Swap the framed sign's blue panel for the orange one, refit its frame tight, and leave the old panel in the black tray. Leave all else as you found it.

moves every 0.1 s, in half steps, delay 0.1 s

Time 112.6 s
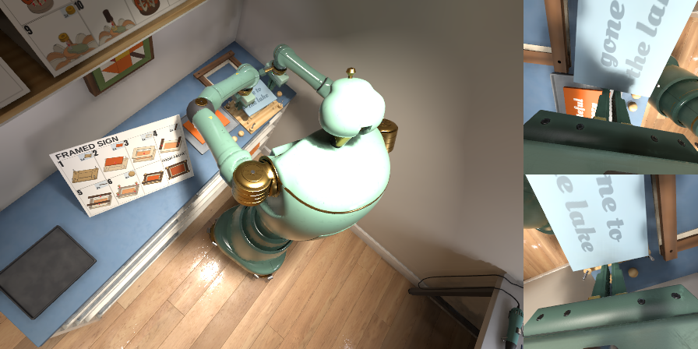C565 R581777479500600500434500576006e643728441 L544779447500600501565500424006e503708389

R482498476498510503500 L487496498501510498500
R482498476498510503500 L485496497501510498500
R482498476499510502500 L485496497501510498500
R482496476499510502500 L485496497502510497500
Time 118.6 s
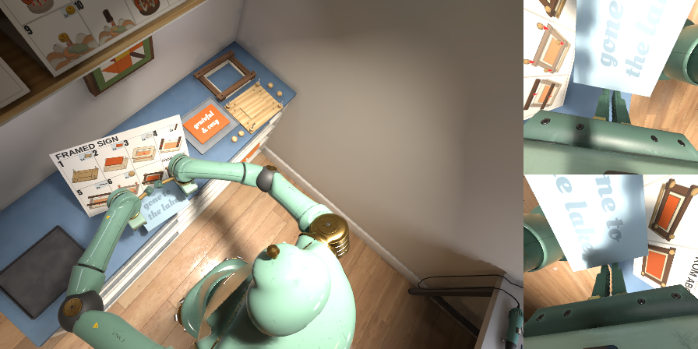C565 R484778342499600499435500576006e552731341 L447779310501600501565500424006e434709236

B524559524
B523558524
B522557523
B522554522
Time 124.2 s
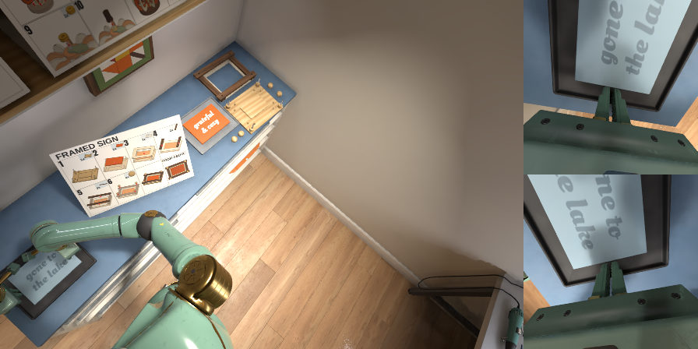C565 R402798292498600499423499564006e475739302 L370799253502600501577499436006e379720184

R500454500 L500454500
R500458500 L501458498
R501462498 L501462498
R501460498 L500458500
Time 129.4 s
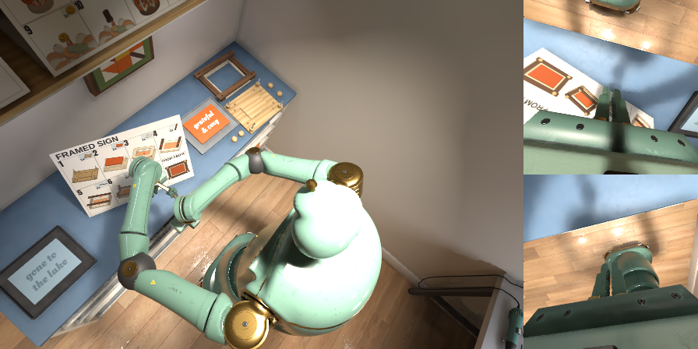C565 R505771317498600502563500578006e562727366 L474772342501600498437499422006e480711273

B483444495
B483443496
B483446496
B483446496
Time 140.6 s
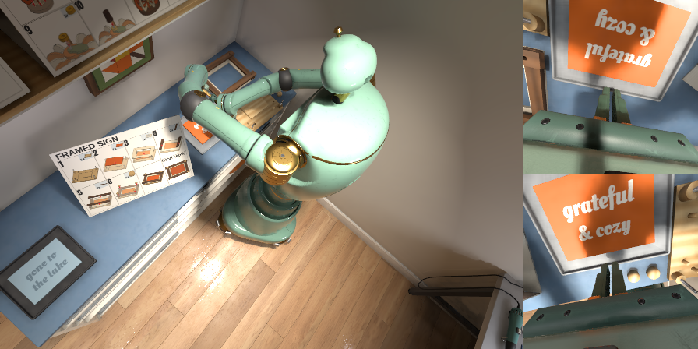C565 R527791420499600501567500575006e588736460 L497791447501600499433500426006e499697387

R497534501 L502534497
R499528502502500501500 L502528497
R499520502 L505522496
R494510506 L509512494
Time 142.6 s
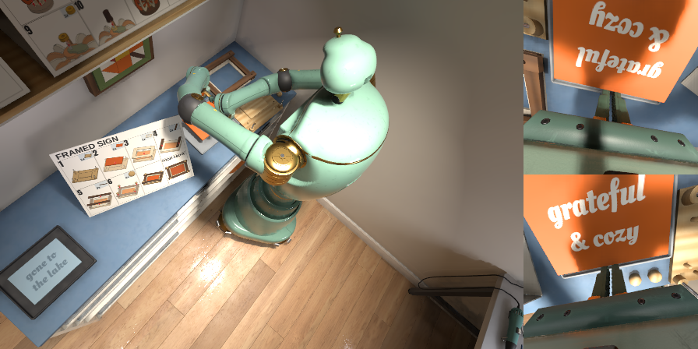C565 R525789421499600501567500575006e586735460 L498790446500600500433500425006e497696385

R496454507 L508456496
R496458507 L508460496
R496472507 L508476496
hold
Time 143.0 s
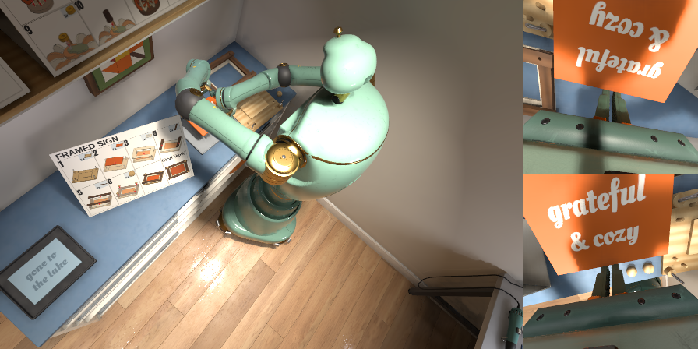C565 R525780420499600501567500575006e584731463 L499780446500600500433500425006e495689383

hold
hold
L509500494
hold
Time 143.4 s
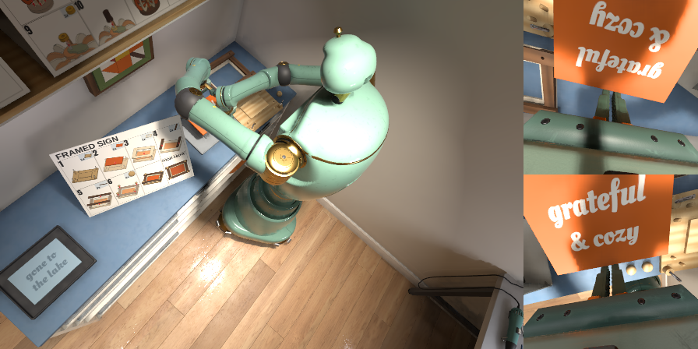C565 R525779421499600501567500575006e584731463 L498779446500600500434500425006e495689383

hold
hold
B500500499
B500500498
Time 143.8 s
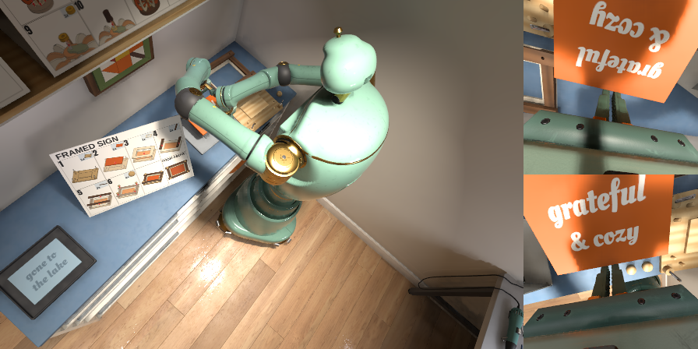C565 R525779420499600501567500575006e584731463 L498779446500600500434500425006e495689383

B499501496
B499501494
B499501492
B498501490
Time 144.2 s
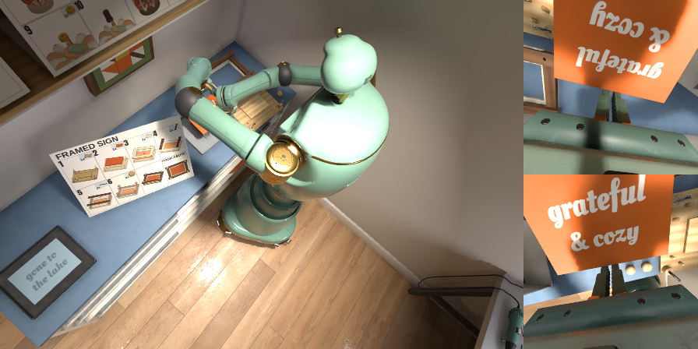C565 R526779421499600501568500574006e586731463 L500779447500600500432500426006e495689385

B498501489
B498501488
B498501487
B497502486
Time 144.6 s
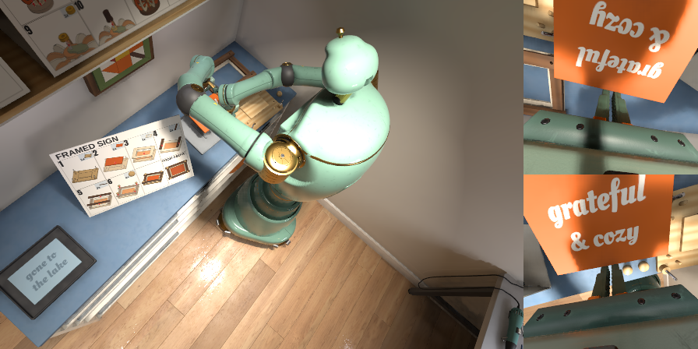C565 R528779423499600501570500572006e588731463 L502779450500600500430500428006e496689387

B497502484
B497502483
B497502483
B497501484
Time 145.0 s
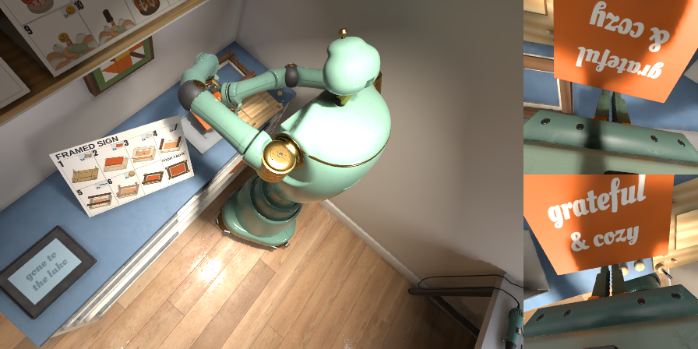C565 R530779426499600501573500568006e593731462 L506779453500600500427500432006e497689391

B497502483
B497502483
B497502483
B497502483
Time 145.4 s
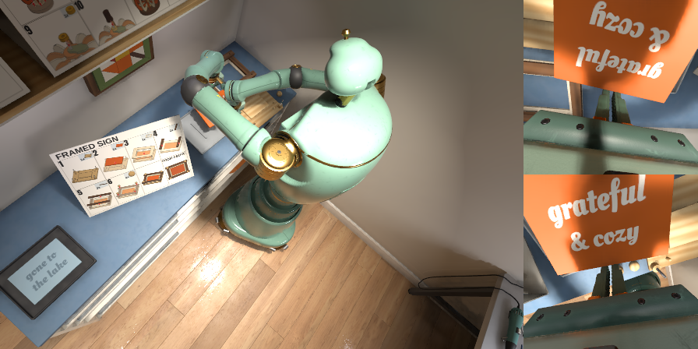C565 R534779429499600501577500564006e599731462 L511779458500600500423500436006e499689397

B497502484
B497501485
R497498508 B498501486
B498502487
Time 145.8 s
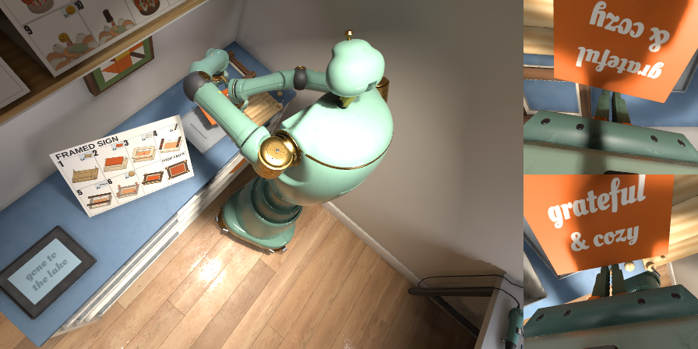C565 R537779431500600501580500560006e603731461 L516779461500600500420500440006e500689401

B498502488
B498501489
L507500493 B498501491
B499501493
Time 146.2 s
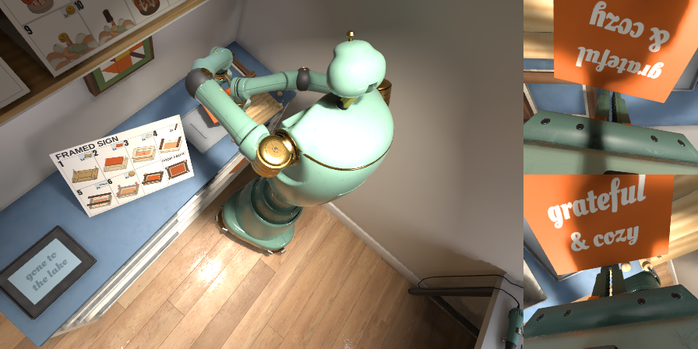C565 R539779432500600501582500557006e606731460 L519779463500600500418500443006e501689403

B499500494
B499500496
hold
B500500499
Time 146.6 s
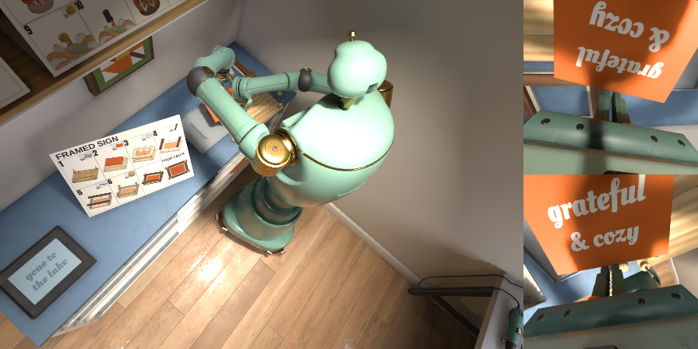C565 R540779433499600501583500556006e608731460 L521779465500600500417500444006e502689404

B500500498
B499501497
B499501495
B499500493
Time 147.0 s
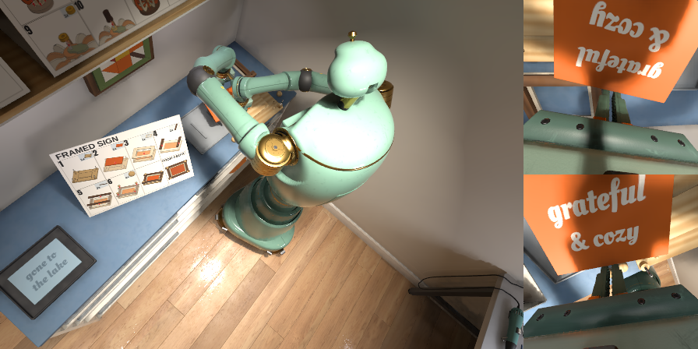C565 R541779434500600501583500555006e608731459 L521779465500600499417500445006e502689405

B498501491
B498501490
B498501489
B498502487
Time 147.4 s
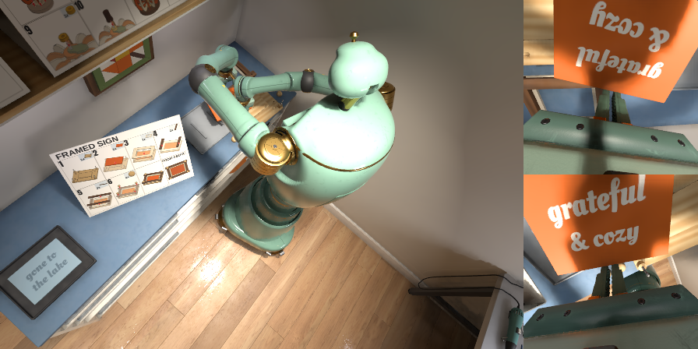C565 R543779435500600501585500553006e611731459 L524779467500600500415500447006e503689407

B498502486
B497501485
B497501484
B497502483
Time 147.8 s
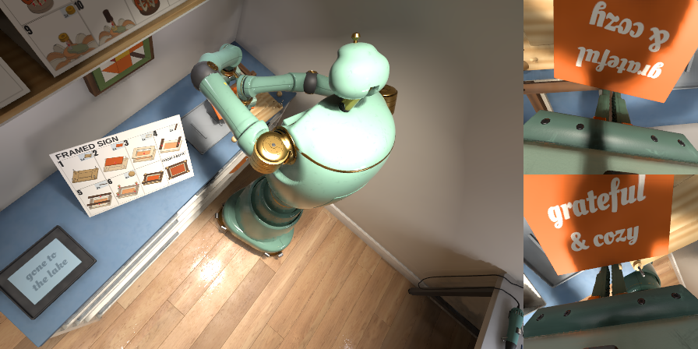C565 R546779437500600501587500549006e616731457 L529779469500600500413500451006e506689411

B497502483
B497502483
B497502483
B497502483
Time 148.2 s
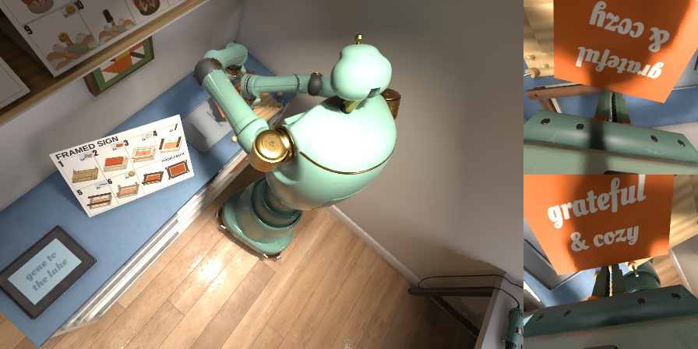C565 R549779438500600501589500545006e619731456 L533779472500600500411500455006e507689414

B497502483
B497502484
B497502485
B498501486
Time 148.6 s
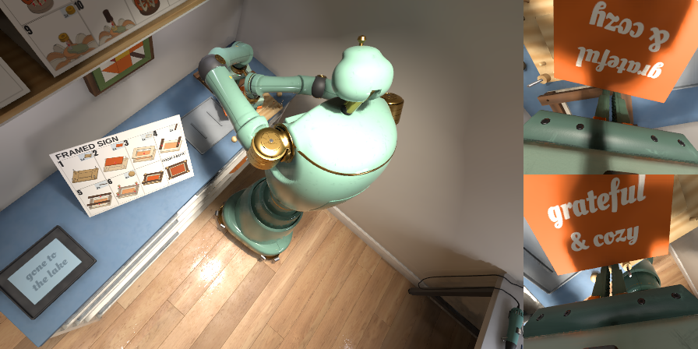C565 R553779440500600501592500540006e625731453 L539779474500600499408500460006e511689419

B498501486
B498502488
B498501489
B498501491
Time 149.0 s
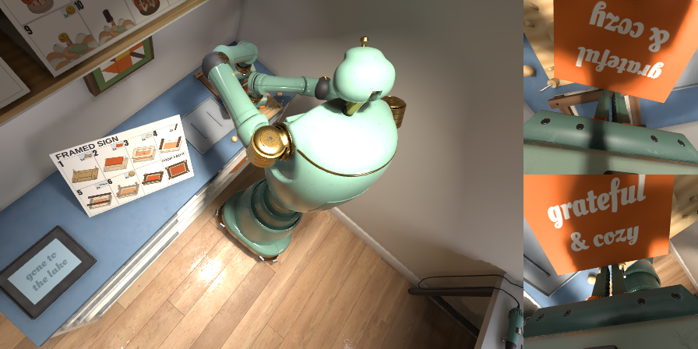C565 R556779441500600501593500536006e628731452 L544779476500600499407500464006e513689422

B498501493
B499501494
B500500496
hold
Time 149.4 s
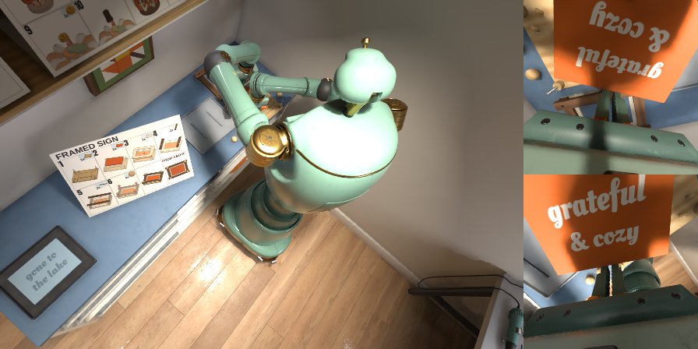C565 R558779442500600501594500534006e629731451 L546779477500600500406500466006e513689423

B500500499
B499500498
B499501497
B499501495
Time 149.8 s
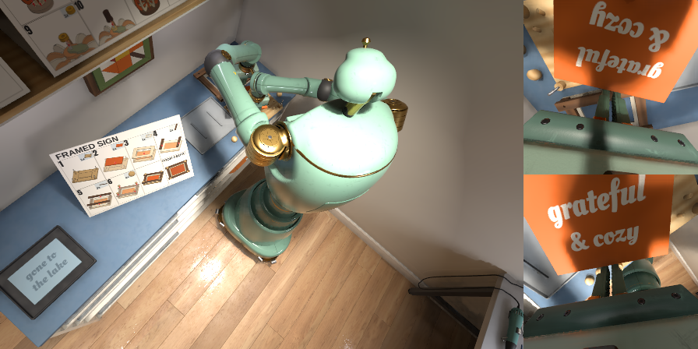C565 R558779442500600501594500534006e630731451 L547779477500600500406500466006e514689423

B499501493
B499501491
B498501490
B498501489
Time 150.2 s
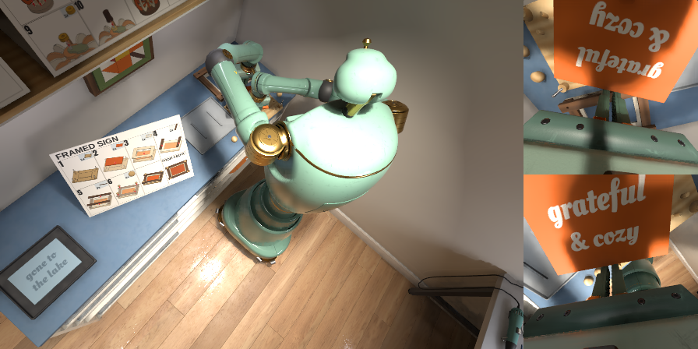C565 R560779443500600501595500531006e632731449 L549779478500600499405500469006e515689425

B498501487
B497501486
B497502485
B497502484
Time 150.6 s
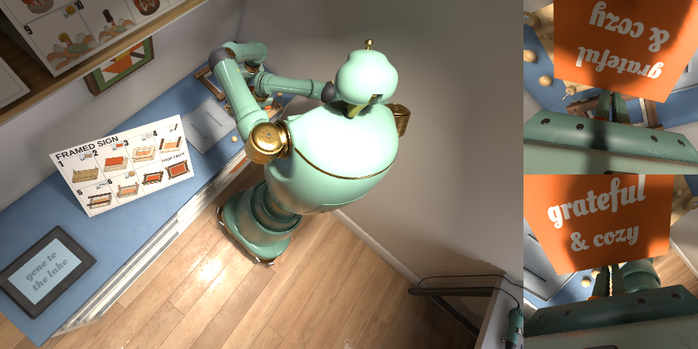C565 R563779443500600501596500528006e636731447 L554779479500600499404500472006e518689428

B497502484
B497502483
B497502482
B497502483
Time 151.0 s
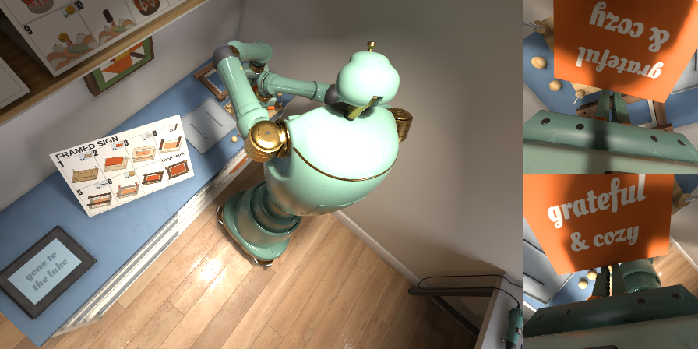C565 R566779444500600501597500523006e639731445 L559779480500600499403500477006e520689431

B497502483
B497502483
B497502484
B497501485
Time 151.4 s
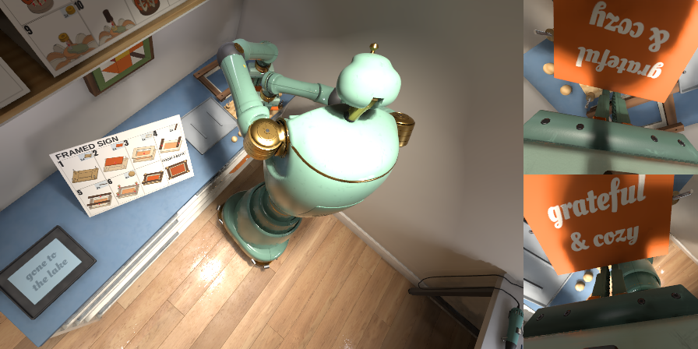C565 R570779445500600501598500518006e643731442 L565779481500600499402500482006e524689434

B498501486
B498502487
B498501488
B498501489
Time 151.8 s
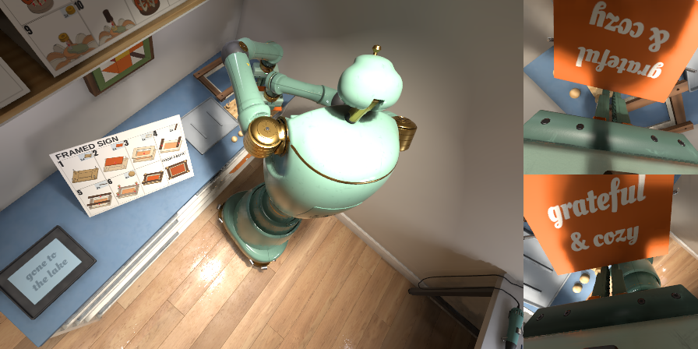C565 R574779445500600501599500513006e647731439 L570779482500600499401500487006e528689437

B498501491
B499501492
B499501494
B499500496
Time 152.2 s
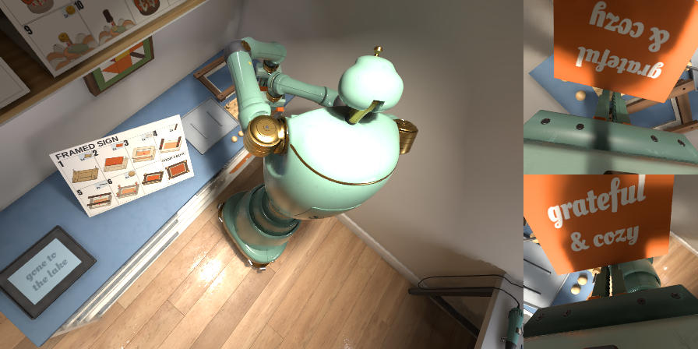C565 R576779446500600501599500511006e648731437 L574779483500600500401500489006e529689438

hold
B500500499
B500501498
hold
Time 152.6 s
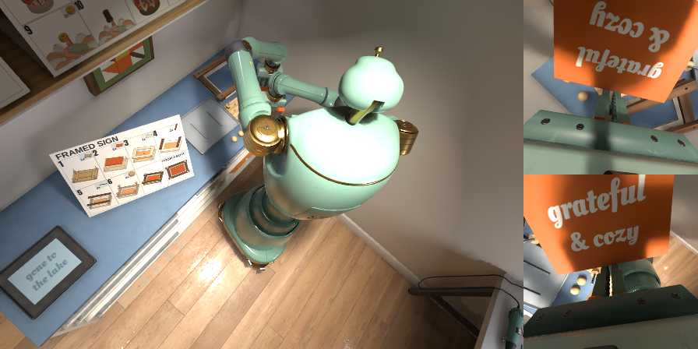C565 R577779446500600501599500510006e649731437 L575779483500600500401500490006e530689438

hold
hold
R503498509503494499500 L497500491497494501500
R505498511502486501500 L490500491496488499500
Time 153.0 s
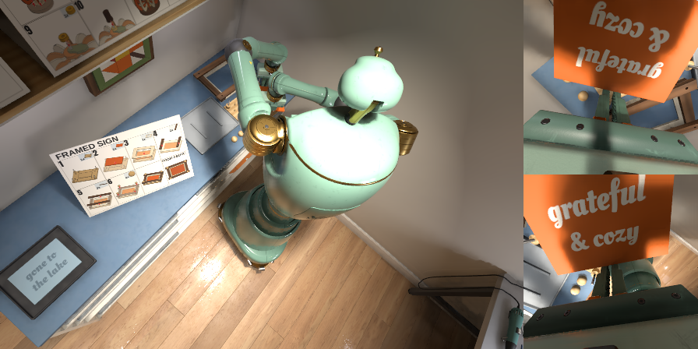C565 R577779446500600501599500510006e649731437 L575779483500600500401500490006e529688439

R507498512502484501500 L485502490496484499500
R507498512504484501500 L487502491496482499500
R507498512504484501500 L488500489497484501500
R505496513503484499500 L488500489498484499500
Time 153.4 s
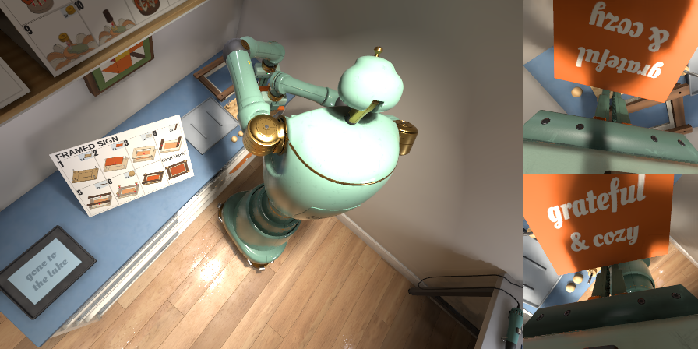C565 R578779447499600501597501522006e650731437 L571779483500600499403500477006e527688438

R505496513503484499500 L488500489497484498500
R504498512503484499500 L488500489496484499500
R504498512504484501500 L491500489496484499500
R504496512504484501500 L491500489496484499500
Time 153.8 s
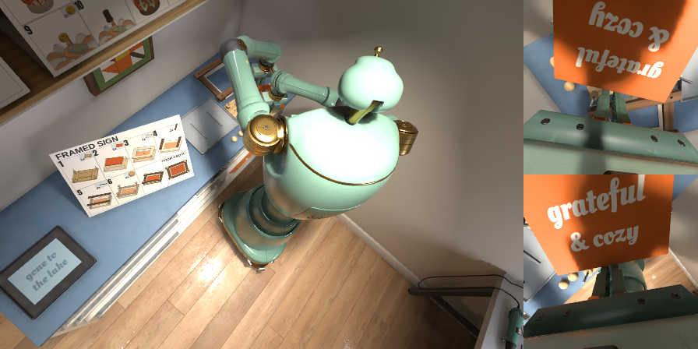C565 R579779448499600500594501534006e651731438 L567779483500600500406500466006e525687437

R504496512503484499500 L491500489497484498500
R503496514503486499500 L491500489497484498500
R503498514504486501500 L492500487496486499500e487502494
R503498514503484502500 L492500487497486501500e484506494
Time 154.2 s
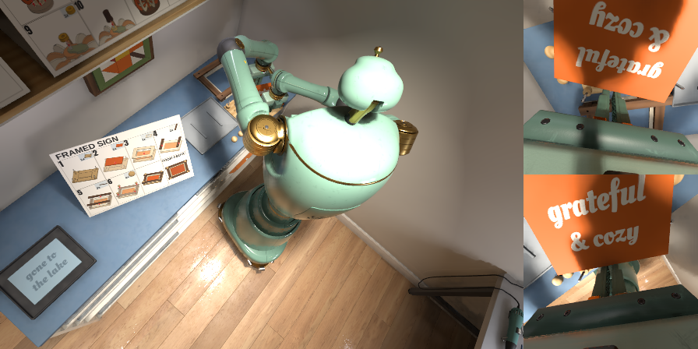C565 R580779449499600501589500545006e652731438 L564779482500600499411500455006e522687436

R503496514502484501500 L492500487498484499500
R503496514503486499500 L493500488497484498500
R500496514504486501500 L493498488497486498500
R501496513504486501500 L495500487497486498500
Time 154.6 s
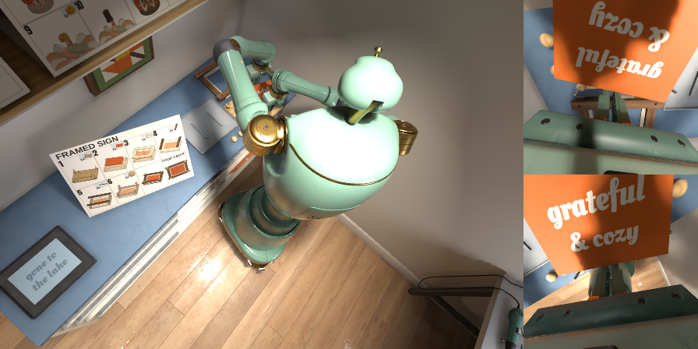C565 R580779450499600500584500554006e652731438 L561779482500600500416500446006e520687436

R501496513502486501500 L495500487497486498500
R500496514502486501500 L495500487497486498500
R500496514503486502500 L496500488497486498500
R498496513503486502500 L497500486497486498500
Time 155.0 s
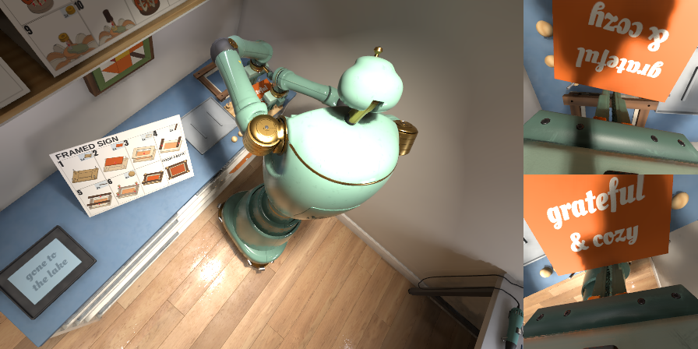C565 R581779452499600500578500563006e652731438 L558779481500600500422500437006e518686435

R499500512502486501500 L497504486497486498500e489512495
R498504511503488499500 L499508487497488498500e487518494
R497510512504490501500 L498512489497490498500
R498512511503490502500 L501514488497490498500
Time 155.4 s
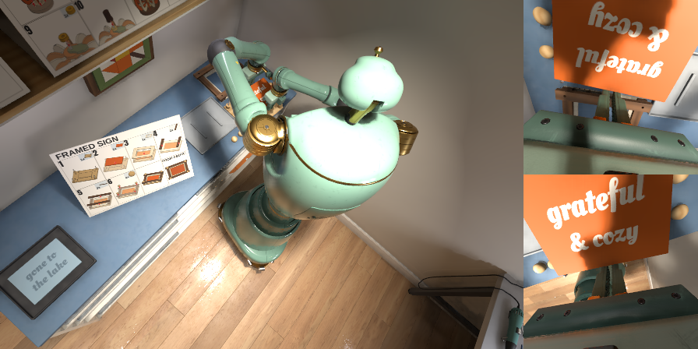C565 R581780453500600500571500570006e652731438 L556780480500600500429500430006e515688433

hold
R497498505 L508502491
hold
hold
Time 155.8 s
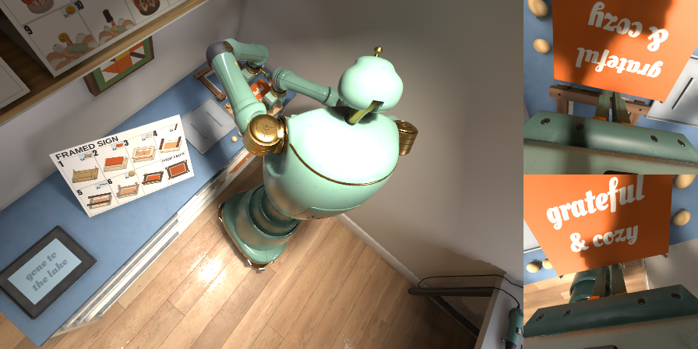C565 R582782454499600501568500574006e652732438 L555782480500600500432500426006e515689433

hold
hold
hold
R496514499 L508518488
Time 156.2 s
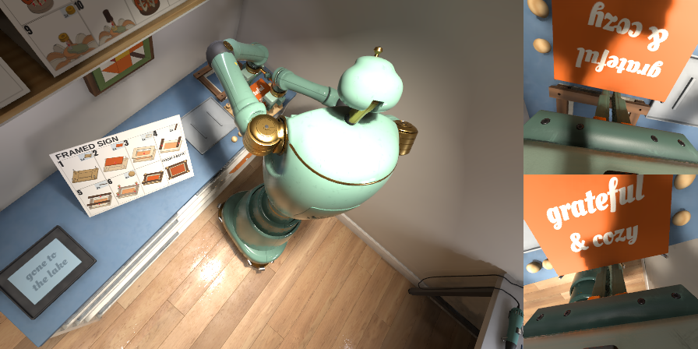C565 R581782454499600501568500574006e652732438 L555782480500600500432500426006e515689433

R493532496502502501500 L507536486497502498500
R494540498 L509546487
R494538501 L509544490
R498522503 L510526492
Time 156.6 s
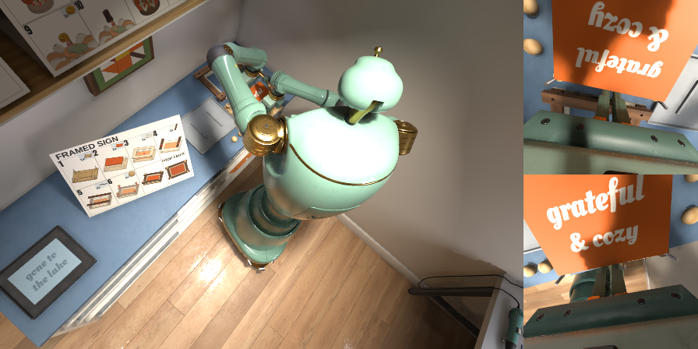C565 R581790453500600500568500573006e651735435 L555790479500600499432500427006e516695434

L510508492
hold
hold
hold
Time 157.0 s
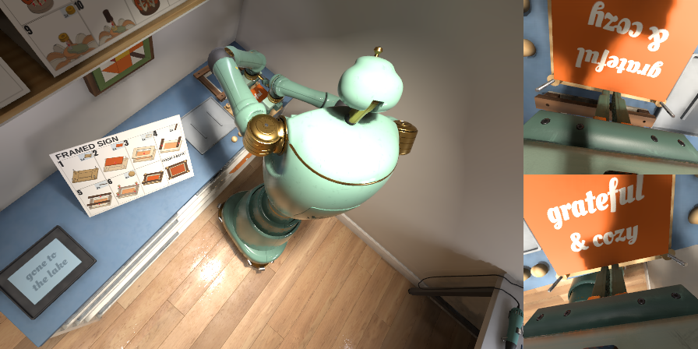C565 R581792453500600500568500573006e652736434 L555792479500600499432500427006e517696434

hold
hold
R495508504 L508510491
R495518504 L508522491
